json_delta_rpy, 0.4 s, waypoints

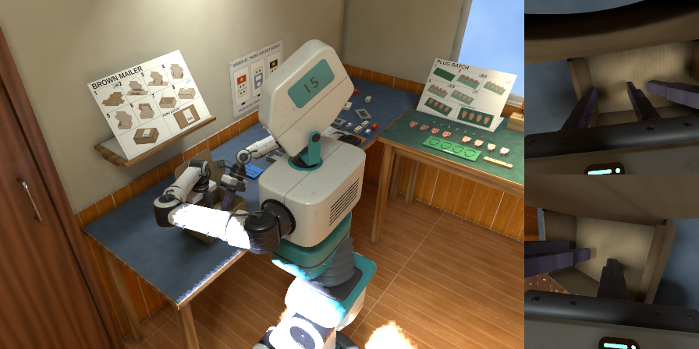R 484 -40 16, 0 61 -79, 1 -79 -61, 0. L 494 50 40, 0 4 -100, 1 -100 -4, 61. Base. Camera -482 881 1167, 51 -63 -58, -79 -61 -4

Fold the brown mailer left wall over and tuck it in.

{"right": {"position": {"x": 0.5, "y": -0.4, "z": -0.7}, "rotation": {"roll": -2.8, "pitch": 0.9, "yaw": -0.1}}, "left": {"position": {"x": 0.2, "y": -0.8, "z": 22.7}, "rotation": {"roll": 1.1, "pitch": 0.0, "yaw": -0.1}, "grip": 0.49}, "base": {"forward": 0.2, "left": -0.3, "turn_left": -0.1}}
